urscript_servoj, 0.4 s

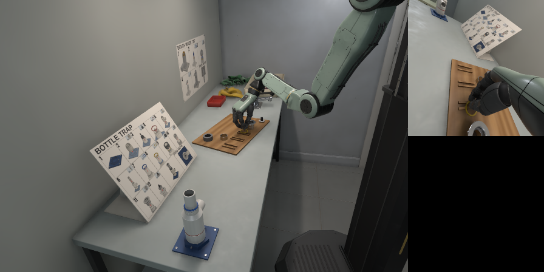R joints 62 18 86 38 -100 -81, 416 -367 56, 0 0 -100, 89 45 0, 0, tips 20 48 149, 31 62 151, 8 67 150, -13 49 80. Torso joints 735. Base. Camera 487 779 617, 11 -88 -47, -99 -7 -10
servoj([1.0800, 0.3069, 1.4969, 0.6553, -1.7447, -1.4052])
rq_move(255)
set_thumb([0.020, 0.048, 0.149])
set_index([0.031, 0.062, 0.151])
set_middle([0.008, 0.067, 0.150])
set_ring([-0.013, 0.049, 0.080])
set_torso([0.735])
set_base([0.000, 0.000, 0.0000])

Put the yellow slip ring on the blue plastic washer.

servoj([1.0963, 0.3058, 1.4876, 0.6630, -1.6991, -1.2393])
set_thumb([0.020, 0.055, 0.147])
set_index([0.031, 0.060, 0.150])
set_middle([0.008, 0.063, 0.149])
set_ring([-0.013, 0.049, 0.078])
